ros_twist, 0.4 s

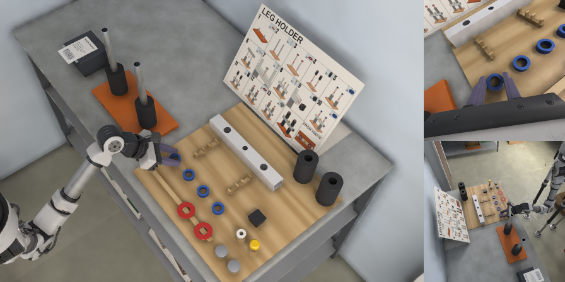R 747 60 808, 65 -37 -67, -49 -87 0, 35. Camera 324 -583 2039, 37 41 -83, 74 -67 0

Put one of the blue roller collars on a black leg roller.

twist: {linear: {x: -0.001, y: 0.006, z: 0.045}, angular: {x: 0.00, y: 0.00, z: 0.00}}
gripper: {position: 0.025}
